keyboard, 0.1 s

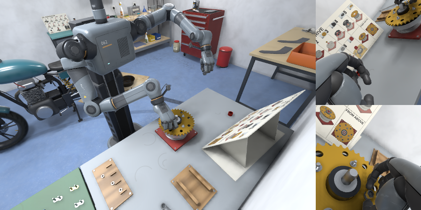R 20 570 487, 1 100 0, 52 0 -85, 9, tips 17 28 107, 26 65 109, 6 43 75, -13 40 67. L 272 487 855, -1 100 0, -18 0 98, 8, tips 17 -29 108, 25 -63 109, 6 -44 75, -13 -40 67. Base. Camera 668, -4 66 75, 100 6 0

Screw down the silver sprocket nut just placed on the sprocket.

R> r1 w1
